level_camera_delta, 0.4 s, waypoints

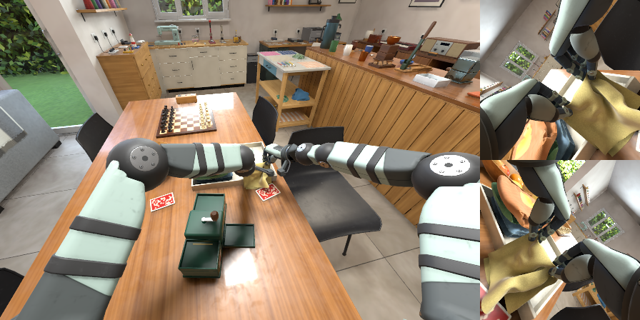R 107 480 521, -22 94 25, -56 -33 76, 0, tips 12 32 105, 17 44 106, 3 44 105, -11 38 103. L 36 482 509, 4 95 32, -5 32 -94, 0, tips 13 -30 106, 20 -42 106, 2 -44 106, -11 -38 102. Base. Head 0 42. Camera 1341, 0 67 74, 100 0 0

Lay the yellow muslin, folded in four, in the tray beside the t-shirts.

R487549570512500504500t502515494i499491496m500498499r500500500 L488550569512500503499t501479492i497510497m501507497r500500500 B500500500 E500500
